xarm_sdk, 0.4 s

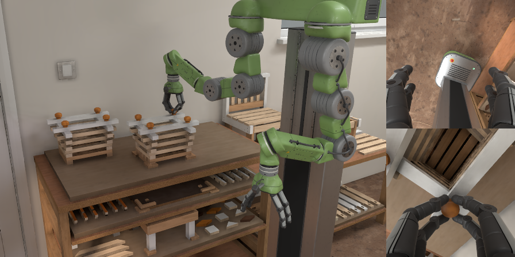R 176 -619 224, 0 1 -100, 61 -79 -1, 3, tips 19 -10 145, 18 9 145, -18 10 145, -18 -10 145. L 264 190 89, 0 0 -100, 34 -94 0, 126, tips 18 74 147, 18 -74 147, -18 -74 147, -18 74 147. Base. Camera 1039 1027 770, -48 -81 -33, -86 51 1
right.set_servo_cartesian([175.8, -619.1, 223.6, -179.6, -0.1, 37.9])
right.set_gripper_position(19)
right.move_thumb(19.3, -9.6, 144.7)
right.move_index(18.4, 9.3, 145.0)
right.move_middle(-18.4, 9.8, 144.7)
right.move_ring(-18.4, -10.1, 145.2)
left.set_servo_cartesian([264.0, 189.6, 89.1, -179.9, 0.0, 20.2])
left.set_gripper_position(850)
left.move_thumb(18.4, 74.0, 146.6)
left.move_index(18.4, -74.1, 146.5)
left.move_middle(-18.4, -74.1, 146.5)
left.move_ring(-18.4, 74.1, 146.5)
base.move(0.0, 0.0, 0.0)

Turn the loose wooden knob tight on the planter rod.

right.set_servo_cartesian([176.2, -618.9, 224.8, -179.9, -0.3, 33.9])
right.set_gripper_position(0)
right.move_thumb(17.8, 0.3, 139.9)
right.move_index(18.9, -7.0, 136.7)
right.move_middle(-17.4, -6.2, 136.7)
right.move_ring(-17.4, 7.8, 136.2)
left.set_servo_cartesian([263.9, 189.9, 89.0, -180.0, 0.0, 20.2])
base.move(-0.2, 0.0, 0.0)
